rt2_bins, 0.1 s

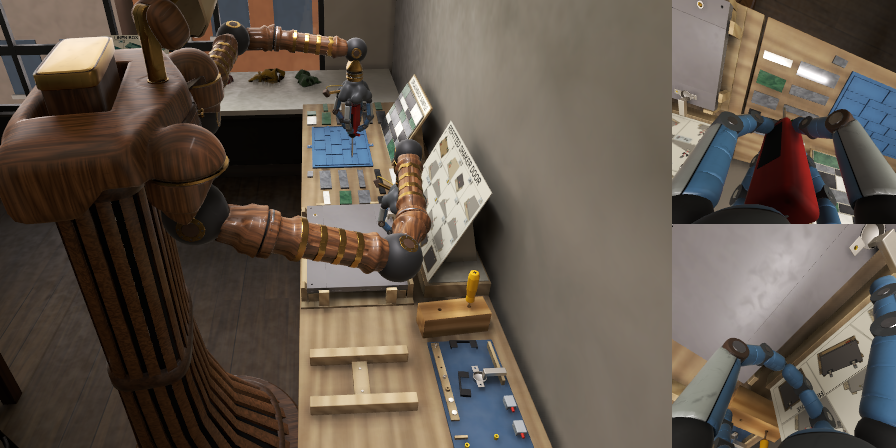R 649 126 139, -1 -1 -100, 98 -22 -1, 2, tips 0 -11 163, 139 0 163, 0 10 163, -138 0 163. L 619 644 281, -2 0 -100, -83 56 1, 35, tips 0 29 177, 30 -3 177, 2 -26 177, -25 -2 176. Base. Camera 181 -1121 1097, 17 80 -57, 98 -21 -1

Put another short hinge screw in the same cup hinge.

0 128 147 126 128 129 122 255 128 128 128 128 128 128 128 128 128 128 128 128 128 128 128 128 128 128 228 128 128 128 128 128 128 128 128 128 128 128 128 128 128 128
